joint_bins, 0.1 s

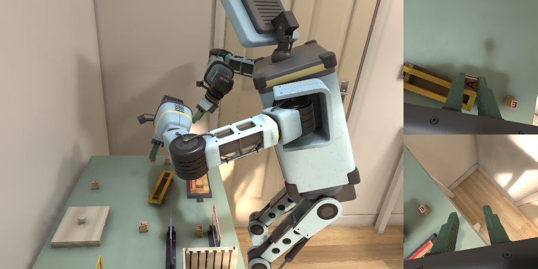R joints 119 27 -97 134 -116 100 121, 411 -105 168, 51 -13 -85, -26 -97 0, 38. L joints 96 35 -77 109 -122 94 80, 528 155 109, 33 6 -94, 18 -98 0, 19. Torso joints 438. Base. Camera 199 1078 651, 14 -90 -42, -98 -17 4

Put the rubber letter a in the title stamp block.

128 128 128 128 128 128 128 88 127 133 128 140 131 122 109 21 128 128 128 128
